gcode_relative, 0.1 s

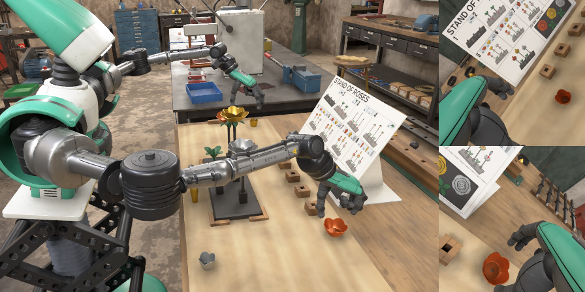R 703 -252 82, 0 0 -100, 100 8 0, 63, tips 15 8 124, 24 86 126, 6 86 125, -9 41 66, -22 39 59. L 590 320 165, 0 0 -100, -91 41 0, 87, tips 15 4 124, 24 -98 125, 6 -98 125, -10 -40 66, -21 -39 60. Base. Camera 360 -895 598, 9 89 -44, 99 -12 -4

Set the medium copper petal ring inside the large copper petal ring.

T1 G91 G1 X0.1 Y-0.1 Z-7.0 A0.0 B0.0 C0.0 S64.5
T2 G91 G1 X0.0 Y0.0 Z0.0 A0.0 B0.0 C0.0 S87.2
